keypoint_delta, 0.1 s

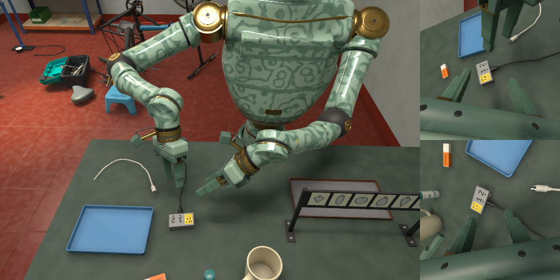R -106 635 488, 5 91 -41, -61 35 71, 50. L -16 626 458, -76 64 -8, 30 46 84, 65. Camera 751, -1 70 71, 100 1 0

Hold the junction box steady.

R500518500 L500518500
